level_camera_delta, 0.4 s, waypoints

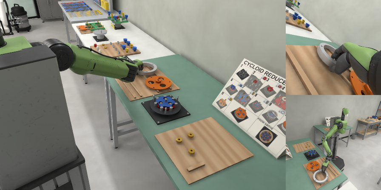R -16 698 1306, 26 91 33, 55 -42 73, 16, tips 15 32 124, 25 63 126, 6 63 125, -10 40 59. Base. Camera 1570, 1 56 83, 100 -2 0

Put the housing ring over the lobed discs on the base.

R465465486500502494485t503526489i497485495m499487494r500501498 B500500500
